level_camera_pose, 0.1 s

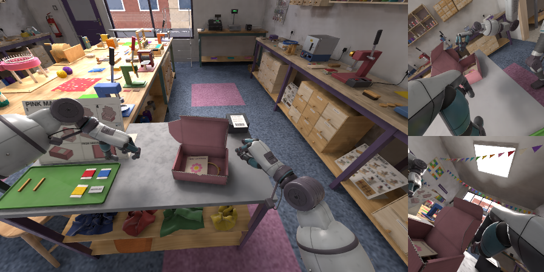R 147 463 419, -40 62 68, -30 -78 54, 0, tips 20 48 154, 25 63 155, 9 54 93. L -326 494 408, 2 100 0, -100 2 -7, 33, tips 24 -21 138, 24 -95 139, 9 -54 93. Base. Head 0 42. Camera 602, 0 67 74, 100 0 0
R537616355460562568470422554000t500500500i500500500m500500500 L418624352502600500400502493033t500500500i500500500m500500500 B500500500 E500500

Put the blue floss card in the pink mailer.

R537616355460562568470422554001t501503499i500501501 L405625352501600500400501494033t499500500m499500500
